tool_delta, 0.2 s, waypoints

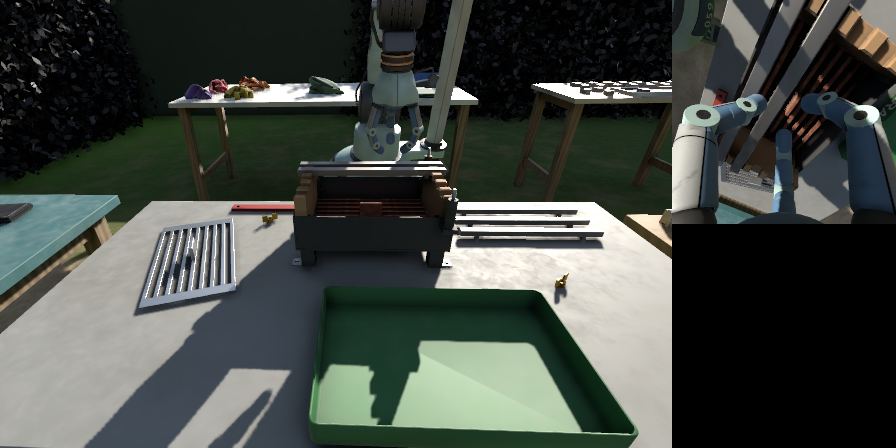R 114 220 716, 2 99 13, -5 14 -99, 39, tips 0 -27 147, 24 14 147, -24 14 147. Base. Camera 451, -1 50 87, 100 2 0

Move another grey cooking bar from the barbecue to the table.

R466503518500499500500t500499500i500500500m500500500
